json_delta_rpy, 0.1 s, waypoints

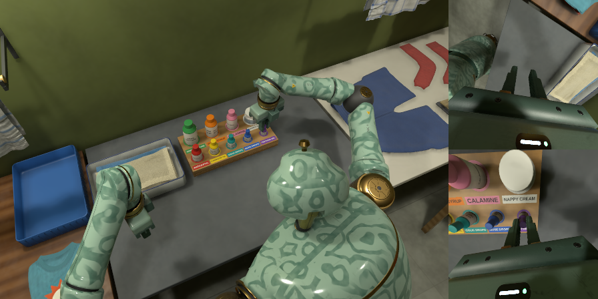R 590 -248 77, 7 -1 -100, -9 -100 1, 14. L 480 285 191, 1 0 -100, 100 -6 1, 25. Base. Camera 63 326 967, 48 -36 -80, -64 -77 -4

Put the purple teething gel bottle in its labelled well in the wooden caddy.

{"right": {"position": {"x": 0.2, "y": -0.8, "z": 0.3}, "rotation": {"roll": -0.3, "pitch": 0.2, "yaw": -0.4}, "grip": 0.36}, "left": {"position": {"x": 0.1, "y": -0.9, "z": -0.4}, "rotation": {"roll": 0.1, "pitch": -0.5, "yaw": 0.1}}, "base": {"forward": 0.1, "left": -0.2, "turn_left": 0.0}}
